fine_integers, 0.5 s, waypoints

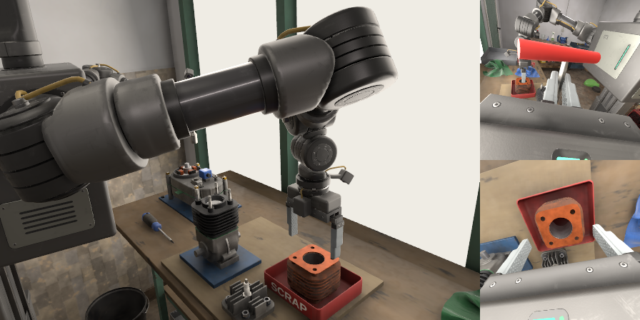R 522 -191 140, 0 0 -100, 17 -98 0, 110. L 420 236 393, -22 -98 0, -98 22 0, 9. Base. Camera 98 -724 565, 41 85 -32, 89 -46 -6
52194,-19085,14008,31293,2745,32,10988,42017,23645,39269,10427,-13074,10438,903,0,0,0

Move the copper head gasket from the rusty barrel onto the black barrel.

52232,-19306,10474,31293,2746,38,10388,41989,23645,39317,10420,-13072,10443,441,10,0,3
